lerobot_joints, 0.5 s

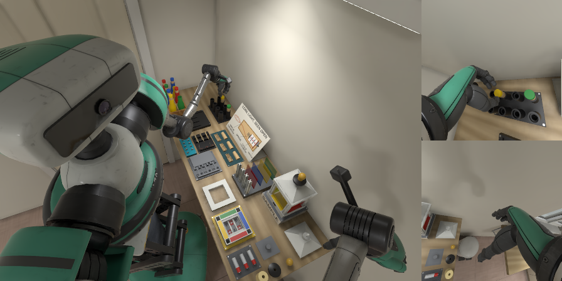R joints 113 40 -103 93 -104 68 -123, 577 -132 384, 0 0 -100, 100 0 0, 96, tips 15 -12 123, 21 106 124, 4 106 125, -13 107 122, -28 104 102. L joints 18 20 64 86 2 -75 -13, 299 715 129, 0 -1 -100, -58 -81 1, 27, tips 15 -26 124, 24 -67 125, 6 -68 125, -10 -40 66, -21 -39 59. Torso joints 362. Base. Camera 254 -248 894, -1 62 -78, 100 3 1
{"right_j1.pos": 113.4, "right_j2.pos": 39.9, "right_j3.pos": -103.3, "right_j4.pos": 93.2, "right_j5.pos": -103.8, "right_j6.pos": 68.1, "right_j7.pos": -122.6, "right_grip.pos": 100, "right_thumb_x.pos": 14.9, "right_thumb_y.pos": -12.0, "right_thumb_z.pos": 123.1, "right_index_x.pos": 21.1, "right_index_y.pos": 105.7, "right_index_z.pos": 124.2, "right_middle_x.pos": 3.9, "right_middle_y.pos": 106.3, "right_middle_z.pos": 125.3, "right_ring_x.pos": -12.5, "right_ring_y.pos": 106.7, "right_ring_z.pos": 121.6, "right_little_x.pos": -28.1, "right_little_y.pos": 104.4, "right_little_z.pos": 102.2, "left_j1.pos": 17.8, "left_j2.pos": 20.3, "left_j3.pos": 64.1, "left_j4.pos": 85.8, "left_j5.pos": 1.9, "left_j6.pos": -75.2, "left_j7.pos": -13.0, "left_grip.pos": 28, "left_thumb_x.pos": 14.9, "left_thumb_y.pos": -26.1, "left_thumb_z.pos": 124.1, "left_index_x.pos": 24.1, "left_index_y.pos": -67.3, "left_index_z.pos": 124.9, "left_middle_x.pos": 6.5, "left_middle_y.pos": -68.1, "left_middle_z.pos": 125.4, "left_ring_x.pos": -10.1, "left_ring_y.pos": -40.2, "left_ring_z.pos": 66.0, "left_little_x.pos": -21.1, "left_little_y.pos": -38.8, "left_little_z.pos": 59.3, "t1.pos": 362.4, "forward.pos": 0.0, "left.pos": 0.0, "turn_left.pos": 0.0}

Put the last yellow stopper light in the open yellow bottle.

{"right_j1.pos": 113.4, "right_j2.pos": 39.9, "right_j3.pos": -103.3, "right_j4.pos": 93.2, "right_j5.pos": -103.8, "right_j6.pos": 68.1, "right_j7.pos": -122.6, "right_grip.pos": 100, "right_thumb_x.pos": 14.9, "right_thumb_y.pos": -12.0, "right_thumb_z.pos": 123.1, "right_index_x.pos": 21.1, "right_index_y.pos": 105.6, "right_index_z.pos": 124.3, "right_middle_x.pos": 3.9, "right_middle_y.pos": 106.3, "right_middle_z.pos": 125.3, "right_ring_x.pos": -12.6, "right_ring_y.pos": 106.7, "right_ring_z.pos": 121.6, "right_little_x.pos": -28.2, "right_little_y.pos": 104.3, "right_little_z.pos": 102.2, "left_j1.pos": 17.2, "left_j2.pos": 19.7, "left_j3.pos": 64.5, "left_j4.pos": 84.5, "left_j5.pos": 2.3, "left_j6.pos": -73.0, "left_j7.pos": -13.2, "left_grip.pos": 27, "left_thumb_x.pos": 15.1, "left_thumb_y.pos": -25.6, "left_thumb_z.pos": 124.2, "left_index_x.pos": 24.1, "left_index_y.pos": -67.4, "left_index_z.pos": 124.9, "left_middle_x.pos": 6.4, "left_middle_y.pos": -68.4, "left_middle_z.pos": 125.3, "left_ring_x.pos": -10.2, "left_ring_y.pos": -39.9, "left_ring_z.pos": 65.6, "left_little_x.pos": -20.7, "left_little_y.pos": -38.8, "left_little_z.pos": 59.5, "t1.pos": 362.4, "forward.pos": 0.0, "left.pos": -0.1, "turn_left.pos": 0.0}
